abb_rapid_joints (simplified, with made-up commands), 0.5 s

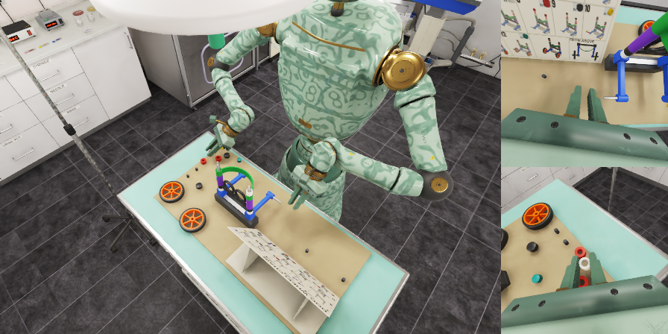R joints 32 46 -70 119 27 -110 -44, 426 -265 54, 62 -35 -70, -49 -87 0, 19. L joints 46 49 -68 132 52 -98 -85, 428 171 129, 52 -9 -85, -17 -99 0, 14. Torso joints 300. Base. Camera 878 424 958, -44 -44 -78, -69 73 -2
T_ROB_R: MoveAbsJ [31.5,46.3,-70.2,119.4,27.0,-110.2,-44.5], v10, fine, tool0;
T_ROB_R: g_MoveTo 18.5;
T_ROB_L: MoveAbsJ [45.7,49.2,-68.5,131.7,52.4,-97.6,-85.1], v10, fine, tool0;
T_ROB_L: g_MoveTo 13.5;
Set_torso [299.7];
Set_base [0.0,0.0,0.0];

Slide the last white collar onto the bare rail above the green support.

T_ROB_R: MoveAbsJ [39.6,37.5,-64.8,125.6,41.2,-125.2,-50.8], v300, fine, tool0;
T_ROB_R: g_MoveTo 0.4;
T_ROB_L: MoveAbsJ [45.8,49.2,-68.4,131.8,52.6,-97.8,-85.0], v10, fine, tool0;
